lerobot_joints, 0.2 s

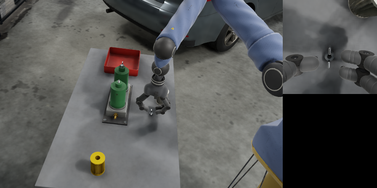R joints 0 109 -17 135 -65 1 -22, 426 -554 29, 1 -1 -100, -90 43 -1, 32, tips 0 -28 158, 15 26 160, -15 27 160. Torso joints 597. Base. Camera 926 240 928, -36 -67 -65, -91 39 10
{"j1.pos": -0.4, "j2.pos": 108.6, "j3.pos": -16.9, "j4.pos": 134.5, "j5.pos": -64.9, "j6.pos": 0.7, "j7.pos": -22.1, "grip.pos": 21, "thumb_x.pos": 0.0, "thumb_y.pos": -28.2, "thumb_z.pos": 158.5, "index_x.pos": 15.2, "index_y.pos": 26.3, "index_z.pos": 159.9, "middle_x.pos": -15.2, "middle_y.pos": 26.5, "middle_z.pos": 160.0, "t1.pos": 597.2, "forward.pos": 0.0, "left.pos": 0.0, "turn_left.pos": 0.0}

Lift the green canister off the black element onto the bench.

{"j1.pos": 1.3, "j2.pos": 110.3, "j3.pos": -16.7, "j4.pos": 135.1, "j5.pos": -65.3, "j6.pos": 3.0, "j7.pos": -21.5, "grip.pos": 32, "thumb_x.pos": 0.0, "thumb_y.pos": -37.7, "thumb_z.pos": 162.0, "index_x.pos": 15.2, "index_y.pos": 38.8, "index_z.pos": 166.4, "middle_x.pos": -15.2, "middle_y.pos": 38.5, "middle_z.pos": 166.5, "t1.pos": 597.3, "forward.pos": 0.0, "left.pos": 0.0, "turn_left.pos": 0.0}
